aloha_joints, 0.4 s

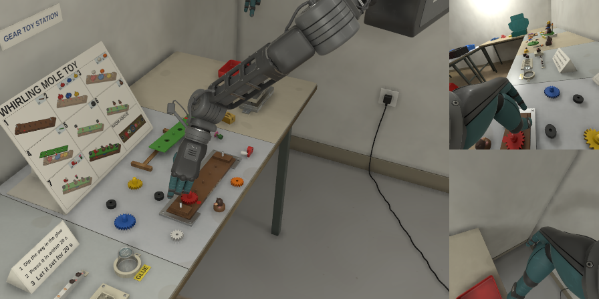R joints 82 17 -91 91 -125 88 -57, 560 25 200, -1 32 -95, 74 -64 -22, 72, tips 15 -12 123, 16 105 124, 6 44 75, -10 40 66. L joints 77 111 -121 96 39 -56 151, 181 790 59, 27 19 -94, 60 -80 1, 9, tips 15 -30 124, 15 -64 125, 7 -43 72, -10 -40 65. Torso joints 385. Base. Camera -514 1403 862, 52 -61 -59, -75 -66 1
[1.338, 1.940, -2.119, 1.684, 0.680, -0.983, 2.638, 0.09, 0.015, -0.030, 0.124, 0.015, -0.064, 0.125, 0.007, -0.043, 0.072, -0.010, -0.040, 0.065, 1.425, 0.291, -1.595, 1.597, -2.182, 1.529, -0.987, 0.75, 0.015, -0.012, 0.123, 0.016, 0.105, 0.124, 0.006, 0.044, 0.075, -0.010, 0.040, 0.066, 0.385, 0.000, 0.000, 0.000]

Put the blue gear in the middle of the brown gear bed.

[1.304, 1.830, -2.124, 1.379, 0.747, -0.633, 2.353, 0.09, 0.015, -0.030, 0.124, 0.015, -0.063, 0.125, 0.007, -0.043, 0.074, -0.010, -0.040, 0.066, 1.425, 0.291, -1.595, 1.596, -2.182, 1.529, -0.987, 0.75, 0.015, -0.012, 0.123, 0.016, 0.106, 0.124, 0.006, 0.044, 0.075, -0.010, 0.040, 0.066, 0.385, 0.000, 0.000, 0.000]
